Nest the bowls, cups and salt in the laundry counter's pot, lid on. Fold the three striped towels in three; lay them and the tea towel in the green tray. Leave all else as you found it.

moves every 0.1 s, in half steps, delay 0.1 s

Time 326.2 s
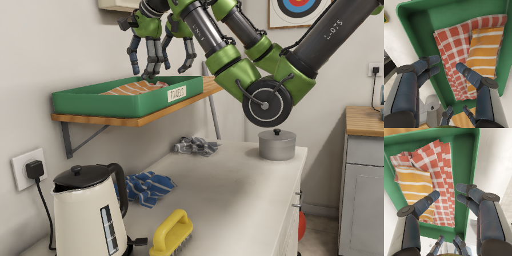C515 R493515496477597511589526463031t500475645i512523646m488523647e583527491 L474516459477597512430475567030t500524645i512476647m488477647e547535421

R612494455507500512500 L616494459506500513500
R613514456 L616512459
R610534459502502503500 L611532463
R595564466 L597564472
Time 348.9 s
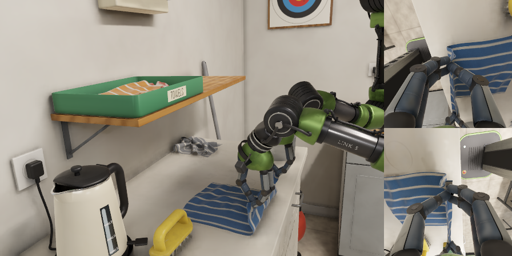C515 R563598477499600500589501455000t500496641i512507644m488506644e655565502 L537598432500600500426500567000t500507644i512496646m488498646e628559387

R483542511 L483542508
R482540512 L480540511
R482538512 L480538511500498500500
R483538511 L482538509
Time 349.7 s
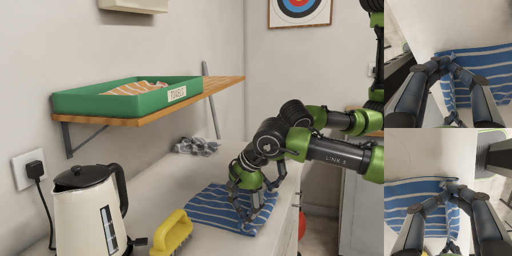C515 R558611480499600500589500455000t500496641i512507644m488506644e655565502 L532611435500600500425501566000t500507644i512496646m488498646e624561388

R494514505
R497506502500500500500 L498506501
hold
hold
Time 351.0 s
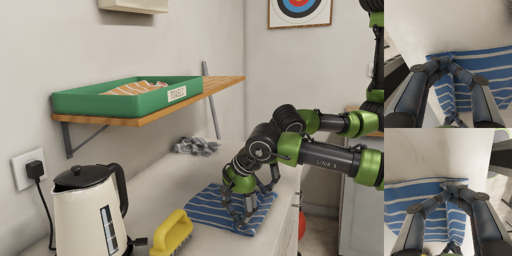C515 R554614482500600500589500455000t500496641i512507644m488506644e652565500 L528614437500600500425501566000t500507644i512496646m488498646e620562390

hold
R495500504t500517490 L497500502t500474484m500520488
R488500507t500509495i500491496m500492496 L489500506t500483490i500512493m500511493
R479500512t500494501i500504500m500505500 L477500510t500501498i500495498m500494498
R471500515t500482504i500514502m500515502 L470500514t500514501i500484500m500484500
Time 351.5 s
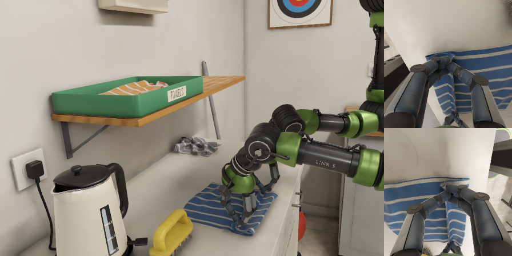C515 R552614483500600500589500455000t500496641i512507644m488506644e650565500 L527614437500600500425500566000t500507644i512495646m488497646e618562391

R465500517t500480505i500516503m500517503 L465500517t500518502i500482501m500481501
R464500519t500483504i500513502 L464500519t500517503m500482502
R462500517t500493502i500506501m500506501 L464500519t500507501i500493501m500491501
R462498517t500499500 L464500519
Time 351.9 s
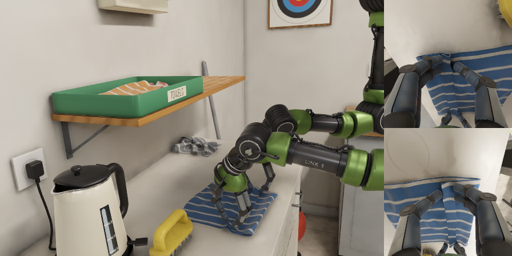C515 R547614485500600500589500455028t500476645i512521647m488522647e646565498 L522614440500600499425501566028t500523645i512478646m488479646e612564393

R464498519 L464498519501498502500
R464494519 L464496519m500501500
R464490519 L462490520
R462484517 L463484521500498500500
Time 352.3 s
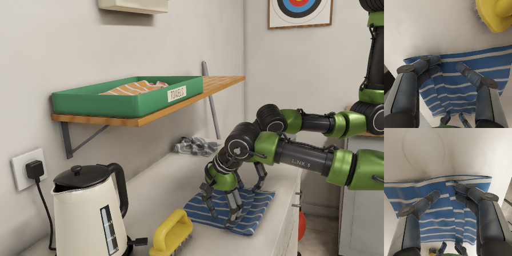C515 R542614488500600500589500455028t500477645i512522647m488522647e642565498 L516614443500600500424500565029t500524645i512478646m488477646e608564395

R467484516 L468482518
R474486513 L476484514500498500500
R486490508 L486490508
hold
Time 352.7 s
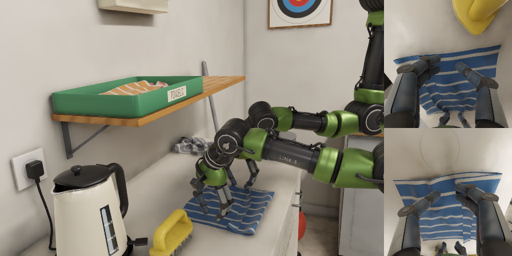C515 R536612491500600500589500455028t500477645i512522647m488522647e637564497 L511612446500600500424500564029t500524645i512478646m488478646e602565398

hold
hold
hold
hold
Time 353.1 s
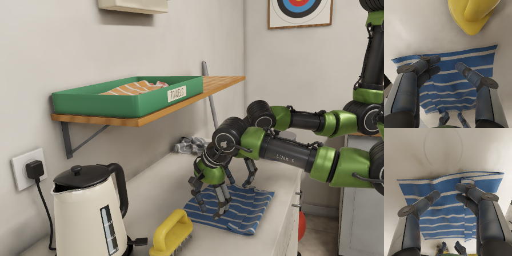C515 R535611491500600500589500455028t500477645i512522647m488522647e636564497 L510611446500600500423500564029t500524645i512478646m488478646e601565398

hold
hold
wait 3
Ri500499500m500499500 L503498500
R508496494500502500500t500505500i500495500m500495500 L510496500t500495500i500505500m500505500
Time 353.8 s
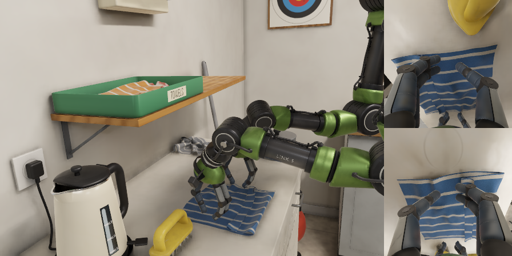C515 R535611491500600500589500455028t500477645i512522647m488522647e636564497 L510611446500600500423500564029t500524645i512478646m488478646e601565398

R514494486500504500500 L522492498500502500500
R524490476500508500500i500495500m500495500 L536490497500504500500t500495500
R531488468500510500500t500505500i500495500m500495500 L546488497500506500500t500495500i500505500m500505500
R534490463500512500500t500504500i500495500m500495500 L556490497500508500500t500495500i500505500m500505500
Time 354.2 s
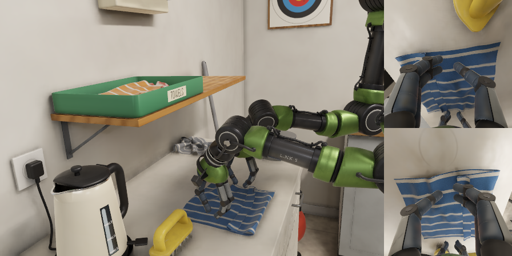C515 R538610488500600500588500452018t500482645i512517647m488517647e638565497 L514610446500600500424500565018t500518645i512483646m488483646e605565397

R534494463500512500500t500502499i500498499m500498499 L560494498t500499500i500501500m500501500
R534498463500512500500t500511496i500491497m500491497 L563500496500506500500t500492497i500506498m500506498
R531500462500512500500t500504499i500497499m500497499 L562502497500506500500t500499500i500502500m500501500
R531500462499514498500t500510496i500492497m500492497 L563504496499506498500t500493498i500505499m500505499
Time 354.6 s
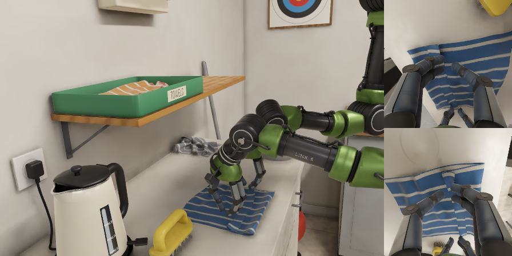C515 R543610482500600500585500447003t500490643i512510645m488510645e640565497 L523610445500600500427500568007t500512644i512487646m488488646e612564392

R531502465499514498500t500495502i500503501m500503501 L562504497499506498500t500489496i500509497m500509497
R529508469499512498500t500496503i500503502m500503502 L556510497t500502501i500499501m500499501
R524514476t500494503 L544514498500504500500
R515520483500504500500 L530520499
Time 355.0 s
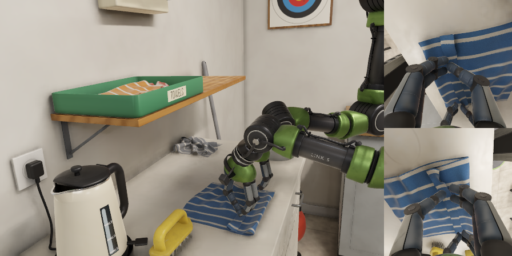C515 R547610478500600500581500442007t500487645i512511646m488511646e641565497 L531611444500600499428501570000t500508643i512491645m488491645e616563389

R508522491i500501500 L516524500
R505524496500502500500 L507526499i500499500
R502524499 L503524500
R503520500 L503520500
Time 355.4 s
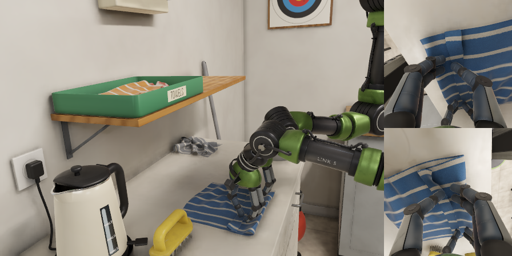C515 R548615476500600500580500440010t500486645i512513646m488513647e642565497 L533615444500600499429501571010t500514645i512487647m488487647e619562387

R502514499 L503514500
R503508500 L503510500
hold
hold
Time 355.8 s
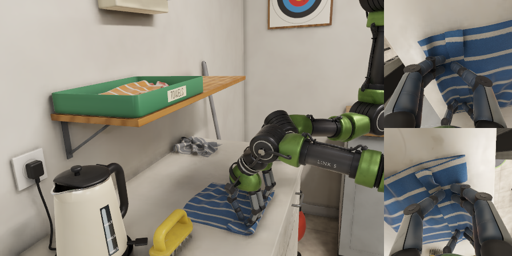C515 R548616476500600500580500440010t500486645i512513646m488513647e642565497 L533617444500600499429501571009t500514645i512487647m488487647e619562387

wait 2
R492502506t500490501i500509500m500509500 L493502508t500510501i500491500m500490500
R483502514t500479500i500517500m500520499 L487502516499500498500t500522500i500483500m500479499
R476502519t500467499i500524500m500532498 L479502522t500534499i500476500m500468498
R475502520t500463497i500525500m500528499 L477502523t500538498i500476500m500465497
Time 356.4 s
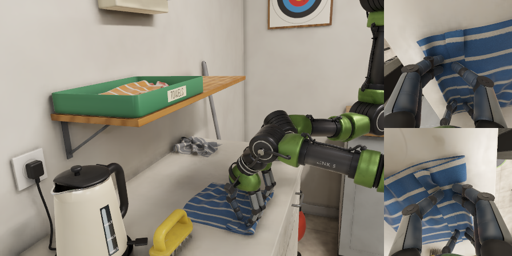C515 R547616476500600500580500440021t500481645i512519646m488519647e642565497 L533617445500600499429501571020t500519645i512481647m488481646e618562387

R480502516t500469497i500523500m500516500 L481504518t500532497i500484500m500468497
R487502510t500482497i500518499 L489502511t500514498i500488500m500482498
Rt500504501i500513499m500499501 Lt500495501i500492500m500492499
R500500500t500512503 Lt500487503m500498501
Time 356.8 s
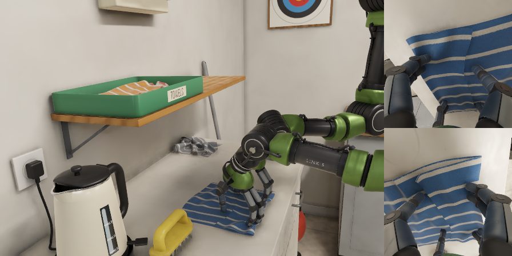C515 R543617479501600499580499440083t500443643i512543646m488544646e639565496 L529617449501600499429502570086t500557643i512459646m488448644e614563390

Rt500513503i500504500m500496501 Lm500502501
Ri500501500 Lt500493501m500505502
Ri500498500m500496500 Lt500490500i500508500m500511502
Rt500510500i500492501m500492500 Lt500478497i500519498m500521501
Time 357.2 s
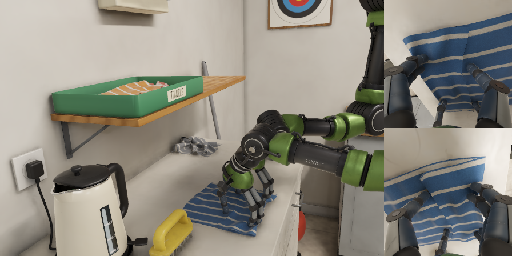C515 R543617479501600499580499440075t500455645i512550646m488544647e639565496 L529617449501600499429501570077t500545645i512455646m488448645e614563390

Rt500520497i500482500m500484498 Lt500469493i500528496m500528498
Rt500528494i500476499m500477497 Lm500524497
Rt500520495m500482497 Lt500486497i500516498m500517498
Rt500510499i500487499m500488499 Lt500498501i500507500m500508500
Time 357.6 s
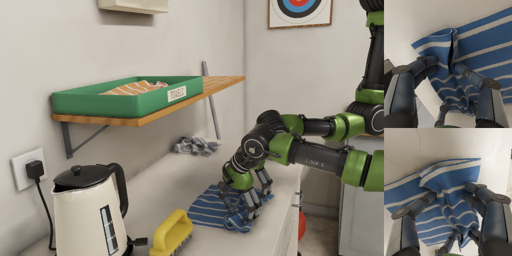C515 R543617479501600499580499440044t500472643i512536646m488532645e639565496 L529617449501600499429502571025t500518640i512478644m488473644e614563390

Lt500503504i500502502m500502502
Rt500498503i500498501m500498502 Lt500504504m500499502
Lt500504503i500499502
Rt500497502m500500501
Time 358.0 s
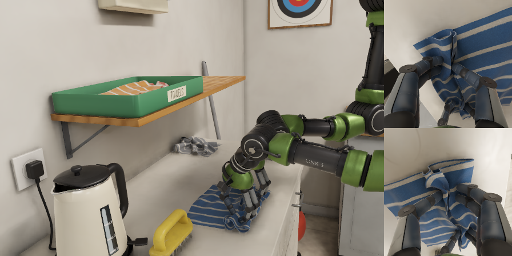C515 R543617479500600500580499440024t500481643i512524645m488520645e639565496 L529617449501600499429501571018t500517643i512483645m488479645e614563390

hold
Rt500499501 Lt500503502
Rm500501501
R501498502t500499501 L500498500i500499501m500499501
R501492502i500501501 L502494499
R501484502500498500500 L500486500
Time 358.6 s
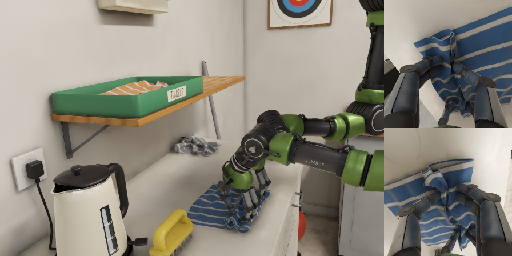C515 R543616479500600500580499440027t500478645i512524646m488521646e639565496 L529617449501600499429501571021t500518645i512482646m488478646e614563390

R503474500501498502500 L503476500501500502500i500501500
R498468504501496502500 L496468501m500501500
R489466509501494502500t500492500i500504500m500508500 L486466501501498502500
R483470514t500483500i500512500m500517500 L477470500t500508500i500491500m500496500
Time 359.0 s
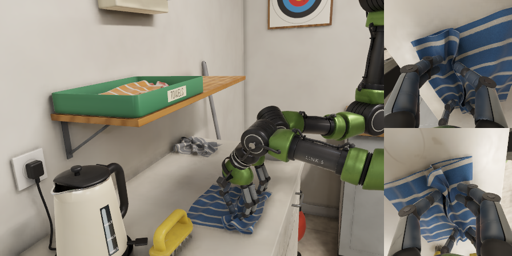C515 R542612480500600500581500442029t500477645i512525647m488522647e639565496 L529613449500600500429500570022t500520645i512483646m488478647e613563390

Rt500480500i500517500m500520500 L480480501t500516500i500482500m500487500
R492492509500498500500 L488490501500498500500t500522500i500476500m500480500
hold
hold
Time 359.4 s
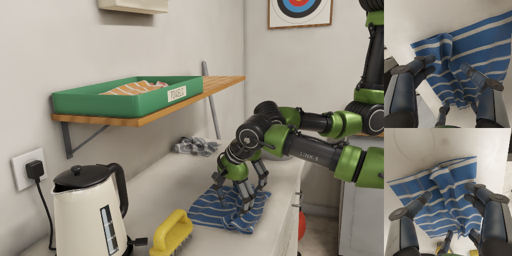C515 R540610482500600500582500443066t500458645i512541647m488541647e637564496 L526611449500600500428500570060t500539645i512462647m488462647e611564392

Ri500501500
hold
R494498505500498500500t500508500i500492500m500492500 L492498499t500492500i500508500m500508500
R478496517500494500500t500512500i500488500m500488500 L468496502500496500500t500488500i500512500m500512500
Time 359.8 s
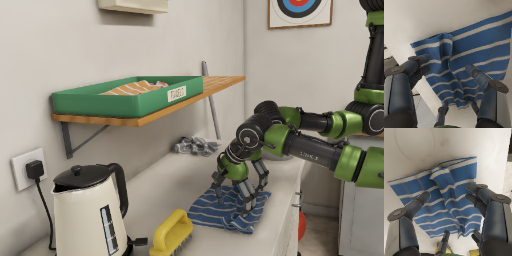C515 R540610482500600500582500443067t500457645i512542647m488541647e637564496 L526610449500600500428500569067t500543645i512458646m488458647e611564392

R461496531500492500500t500512500i500488500m500488500 L446494502500494500500t500488500i500512500m500512500
R450494540500490500500t500512500i500488500m500488500 L433494505500492500500t500488500i500512500m500512500
R445494543500490500500t500506499i500495499m500495499 L427494504500492500500t500494499i500505499m500505499
R445494543500488500500t500502500i500498500m500498500 L424492504500490500500t500498500i500502500m500502500
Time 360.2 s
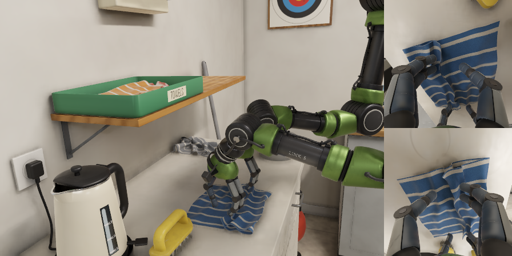C515 R533610487500600500585500447038t500472645i512527647m488527647e632564496 L516610450500600500426500567038t500528645i512473646m488473647e604565396

R445494543501488502500t500504499i500496499m500497499 L424490504501490502500t500496499i500503499m500503499
R445494543501488502500t500515496i500488497m500489497 L426490503501490502500t500485496i500512498m500512498
R450494540500490503500t500501500i500499500m500499500 L433492505498492501500t500499500i500501500m500501500
R458494533498492501500t500510497i500492498m500491498 L444494503498494501500t500490497i500509498m500509498
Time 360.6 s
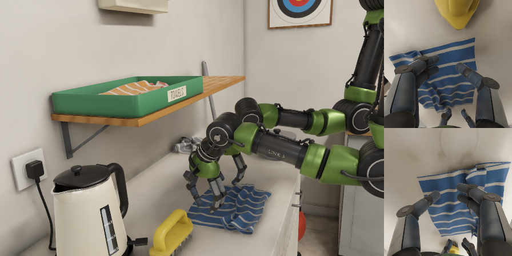C515 R526609493500600500588500452024t500480643i512521645m488522645e627563496 L506609450500600500423500563025t500520643i512478645m488478645e597565400

R470496524498494501500t500494503i500504502m500503502 L460494504t500506502i500497501m500497501
R484496515t500496502 L478496502i500498501
hold
hold
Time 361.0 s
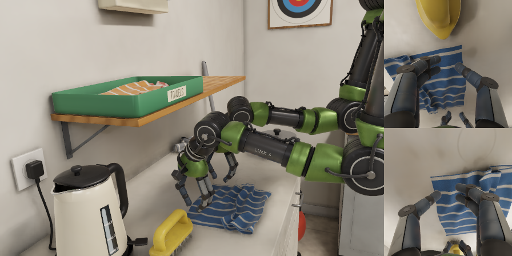C515 R521608497500600500589500455028t500477645i512523646m488522646e623562497 L499608451500600500421500562028t500523645i512478646m488478646e591565403

hold
hold
L500498500
hold
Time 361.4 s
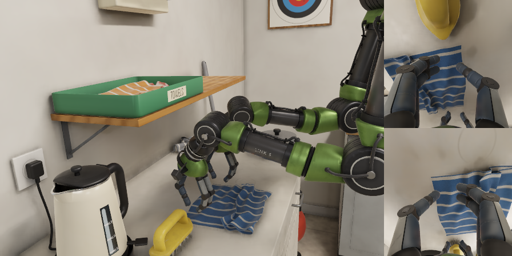C515 R521608497499600500589500455031t500476646i512524647m488523647e623562497 L499608451500600500421500562030t500524645i512477646m488477646e590565404

hold
hold
R512498493t500497500i500503500m500503500 L514498499t500504500i500496500m500496500
R523498487500498500500t500488500i500511500m500512500 L528498496t500513500i500487500m500487500
R538498477t500480500i500519500m500520500 L545500492500502500500t500521500i500479500m500479500
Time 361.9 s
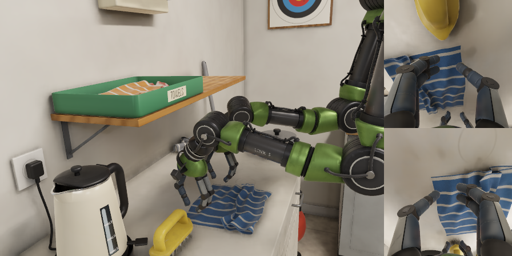C515 R521608497499600500589500455032t500475646i512524647m488524647e623562497 L499608451500600500421500562031t500525645i512476646m488476646e590565403

R546498474t500475500i500525500m500525500 L557500491t500526500i500474500m500474500
R538498477500498500500t500474500i500527500m500527500 L548500493t500525500i500474500m500474500
L529498495500502500500
R511498494i500511499 L512498499
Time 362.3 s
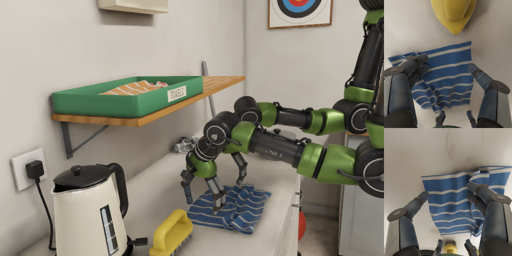C515 R526608493499600500590500456081t500450646i512548647m488548647e628563496 L506608450500600500422500562083t500551645i512451647m488451647e597565401

hold
hold
hold
hold
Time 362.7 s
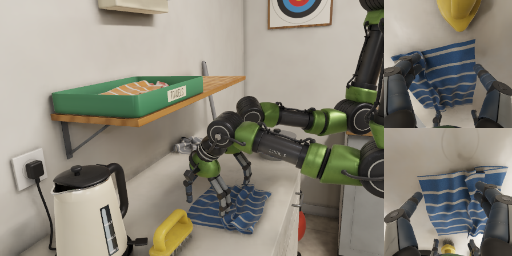C515 R527608493500600500590500456101t500440646i512559647m488559647e629563496 L507608450500600500422500563101t500559645i512441647m488441647e597565400

L504498499
L504498499
R504498499 L504498499
L504500499
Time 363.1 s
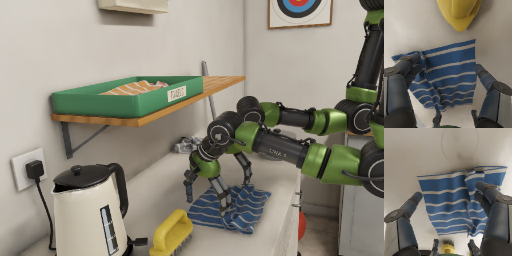C515 R528608493500600500590500456102t500440646i512559647m488559647e629563496 L507608449500600500422500563101t500559645i512441647m488441647e598565400

hold
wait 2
R520498489500498500500 L523498497500502500500
R537498479 L545498492
R552498469 L564498490499504498500
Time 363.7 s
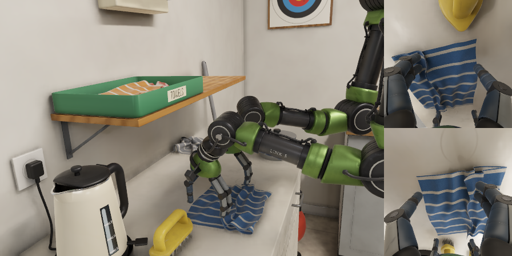C515 R529608492500600500590500457102t500440646i512559647m488559647e631564496 L509608449500600500423500563101t500560645i512441647m488441647e600565399

R556498468500498500500 L570498488499504498500
R552504472 L561504490
R539512479500498497500 L548514493500504500500
R524520486 L529522495
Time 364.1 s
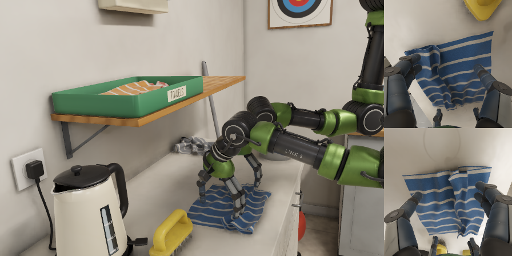C515 R536608487500600500591500458102t500440646i512559647m488559647e636564497 L518608447500600499424501565101t500560645i512441647m488441646e606565396

R512524493 L514524499
R506526498 L507526499
R504526499 L503524500
R504526499 L503524500
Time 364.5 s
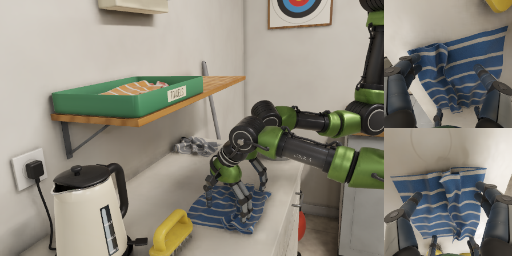C515 R539611486501600500591499458102t500440646i512559647m488559647e638565497 L521612447500600499424501565101t500560645i512441647m488441646e609564394

R503524500 L503524500
R502520499 L503520500
R500516500 L502516499
L502510499
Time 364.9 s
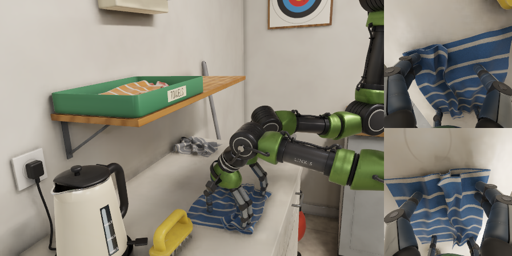C515 R539615486501600500591499458102t500440646i512559647m488559647e639565497 L521616447500600499424501565101t500560645i512441647m488441646e609564393

hold
hold
hold
Rt500499499m500499500
R500502500t500489499i500509500m500509500 L500502503t500508500i500492500m500492500
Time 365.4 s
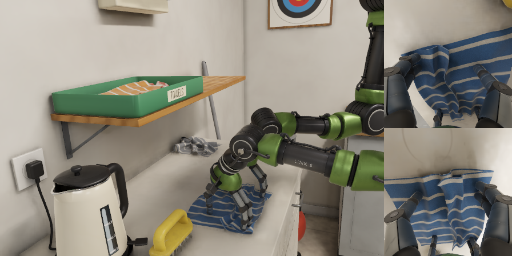C515 R539617486501600500591499458102t500440646i512559647m488559647e638565497 L521617447501600499424501565101t500560645i512441647m488441646e609564393

R497502502t500483499i500511501m500514500 L497502505t500513501i500483500m500486501
R491502505t500483499i500510501m500516499 L493502508t500512501i500481499m500487500
R489502506t500486498i500508500m500515498 L491500507t500510500i500485498m500492500
R489502506i500505499m500509498 L491502507t500507499i500492498
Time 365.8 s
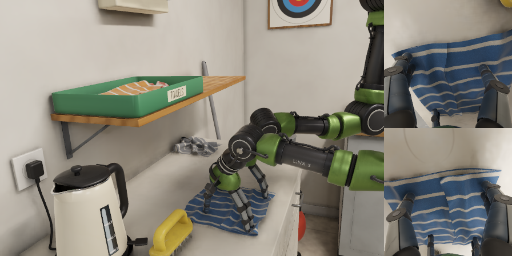C515 R537617486501600500591499458126t500422644i512572647m488577646e637564497 L520617448500600499424501566126t500573646i512421646m488427647e608564394

Ri500504499m500499500 Li500500499m500499500
Rt500502501 Li500505501
Rt500505502i500501500m500494501 Li500507502
Rt500506502m500497500 L503500500i500505500
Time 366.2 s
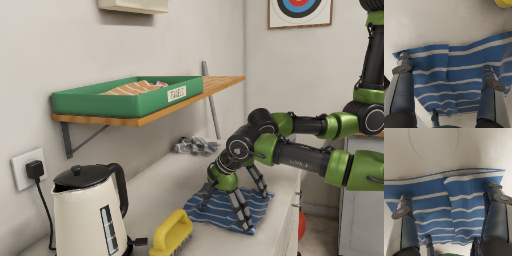C515 R536617487501600500591499458126t500420644i512576646m488576646e637564497 L519617448501600499424501565126t500578645i512423647m488426647e607564395

Rt500506502m500497501 Lt500499500
Rt500505501i500499500 Li500503497
Rt500505501 Lt500498500i500503497
Rt500504501 Lt500498500i500502498
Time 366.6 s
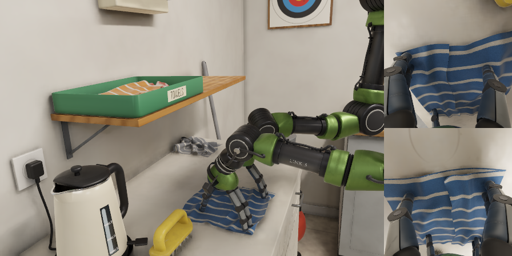C515 R536617487501600500591499458126t500424645i512576646m488574646e637564497 L519617448501600499424501565126t500577645i512426645m488426647e607564395

Ri500499501 Lt500498500i500501500
Lt500498501i500499502
Rt500502501
Ri500498500 Lt500498501i500499502
